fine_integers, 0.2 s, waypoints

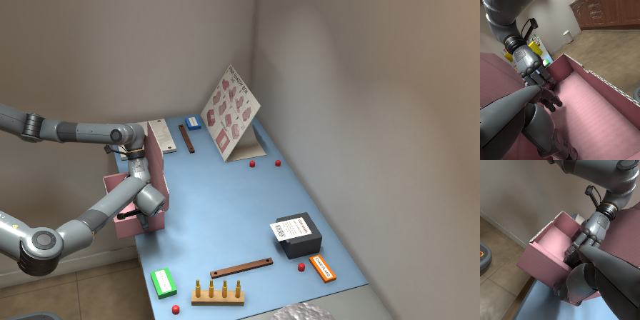R 579 -78 896, 1 0 -100, 1 100 0, 4, tips 17 40 121, 25 59 124, 6 61 124, -14 63 120. L 584 75 892, 1 0 -100, -7 100 0, 80, tips 17 1 124, 28 -95 125, 6 -95 124, -17 -95 121. Base. Camera 467 -1267 2059, 27 75 -60, 95 -31 4
57878,-7780,89636,104,31323,-1,370,1656,4006,12144,2465,5949,12378,560,6104,12384,-1404,6315,12007,58423,7510,89201,-1101,31342,22,7974,1656,131,12378,2797,-9484,12457,560,-9501,12437,-1692,-9514,12110,0,0,0

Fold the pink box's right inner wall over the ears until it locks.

57898,-7795,89364,108,31321,-155,0,1905,5452,11595,2365,4899,11977,560,5453,12084,-1404,6214,12006,58418,7513,89210,-1100,31342,23,7964,1674,93,12380,2762,-9510,12452,560,-9476,12425,-1657,-9484,12106,-2,0,2
